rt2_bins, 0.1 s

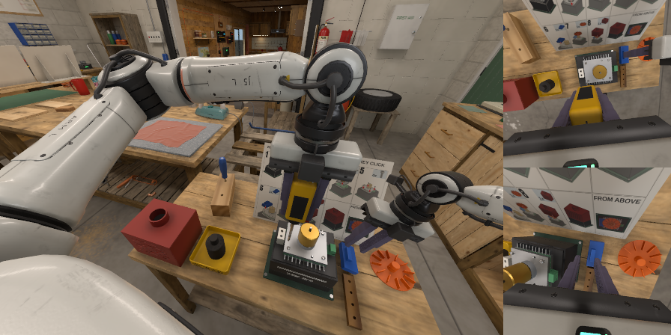R 512 -109 98, -6 25 -97, 19 -95 -26, 34. L 394 65 283, 0 1 -100, 21 -98 -1, 42. Base. Camera 146 41 576, 70 38 -61, 47 -88 0

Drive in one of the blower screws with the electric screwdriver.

0 128 128 121 129 128 128 186 128 128 128 128 128 128 192 128 128 128
